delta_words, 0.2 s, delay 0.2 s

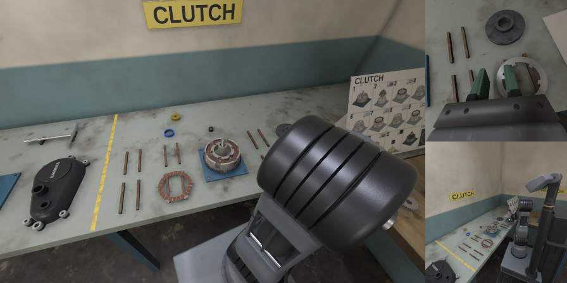R 304 471 411, -8 62 78, 100 1 10, 30. Base. Head -23 46. Camera 521, 0 72 70, 100 0 0

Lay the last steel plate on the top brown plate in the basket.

R right 1 down 18 near 1 B500500500
